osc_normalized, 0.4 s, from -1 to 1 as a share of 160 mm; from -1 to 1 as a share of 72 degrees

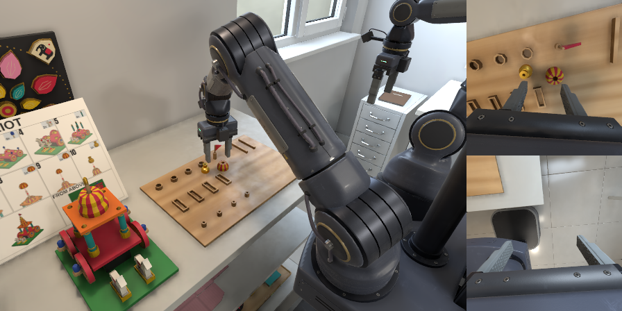R 251 -320 262, 0 0 -100, 0 -100 0, 110. L 546 61 69, 0 0 -100, -29 -96 0, 57. Base. Camera -23 580 600, 57 -59 -57, -71 -71 3

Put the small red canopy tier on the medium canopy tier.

[0.001, -0.002, -0.001, 0.000, 0.000, 0.000, -1.00, 0.014, -0.128, -0.062, 0.000, 0.000, 0.000, -0.03, 0.000, 0.000, 0.000]
